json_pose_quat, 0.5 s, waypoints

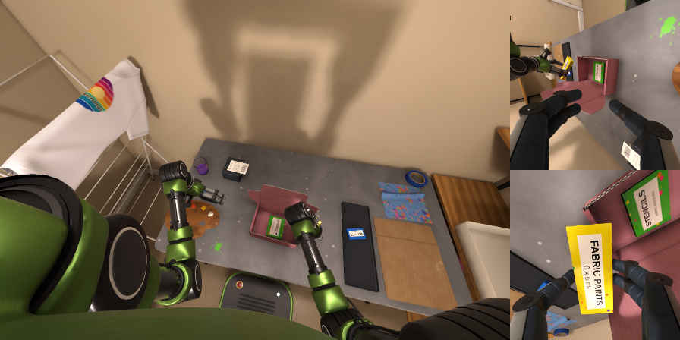R 409 -170 902, 29 -12 -95, 50 86 5, 45, tips 0 -33 145, 12 29 146, -12 29 146. L 411 245 1021, 0 -77 -64, 11 64 -76, 39, tips 0 29 145, 12 -27 146, -12 -28 146. Base. Camera 102 15 1785, 54 12 -83, 21 -98 0
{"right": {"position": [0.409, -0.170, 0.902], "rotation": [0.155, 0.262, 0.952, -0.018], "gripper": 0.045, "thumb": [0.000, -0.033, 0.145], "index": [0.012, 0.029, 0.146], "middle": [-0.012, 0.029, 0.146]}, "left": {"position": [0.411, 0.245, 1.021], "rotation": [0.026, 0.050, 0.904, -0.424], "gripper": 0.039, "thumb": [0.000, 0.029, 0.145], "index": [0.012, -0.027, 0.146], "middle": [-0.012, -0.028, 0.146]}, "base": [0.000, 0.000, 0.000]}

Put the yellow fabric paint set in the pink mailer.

{"right": {"position": [0.429, -0.024, 0.850], "rotation": [0.118, 0.035, 0.992, -0.004], "gripper": 0.031, "thumb": [0.000, -0.024, 0.143], "index": [0.012, 0.022, 0.144], "middle": [-0.012, 0.021, 0.144]}, "left": {"thumb": [0.000, 0.030, 0.146]}}
